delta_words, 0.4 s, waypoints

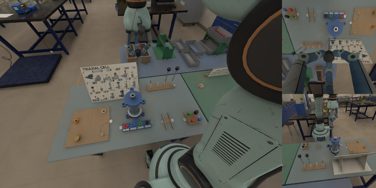R -13 230 384, 0 100 1, -94 0 35, 23, tips 0 -20 146, 16 10 146, -17 10 146. Base. Camera 718, 0 82 57, 100 0 0

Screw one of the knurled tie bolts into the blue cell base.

R left 61 down 14 near 72 tipaway 0 close 15t500512495i485492492m515491492 B500500500
